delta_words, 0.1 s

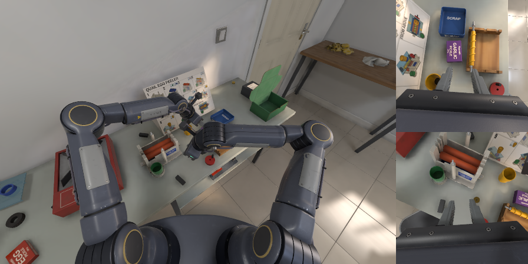R -46 560 368, -42 85 31, 42 -12 90, 30. L 10 583 560, 42 84 34, 60 2 -80, 39. Base. Camera 1551, 0 77 64, 100 0 0

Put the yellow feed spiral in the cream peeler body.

R right 22 down 22 near 10 tipnear 1 cw 8 tipleft 4 L right 43 down 23 away 10 tipright 1 B500500500
